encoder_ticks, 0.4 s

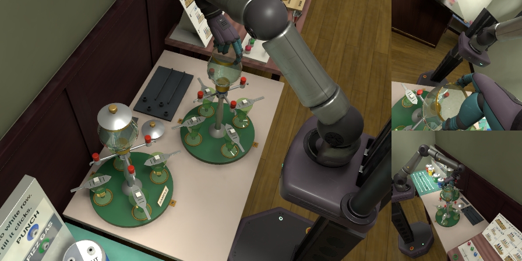R joints 2 47 -37 70 16 107 162, 467 -189 456, -1 0 -100, -94 34 1, 83, tips 16 -3 124, 24 95 126, 7 95 126, -10 43 56, -22 42 51. Torso joints 857. Base. Camera 143 721 1335, 25 -53 -81, -89 -45 2
2070,2578,1633,2842,2227,3270,3895,83,16,-3,124,24,95,126,7,95,126,-10,43,56,-22,42,51,857,0,0,2048

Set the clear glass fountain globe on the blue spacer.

2048,2563,1643,2861,2170,3239,3818,92,16,-9,124,23,98,126,6,103,126,-11,43,56,-22,41,51,857,0,0,2048
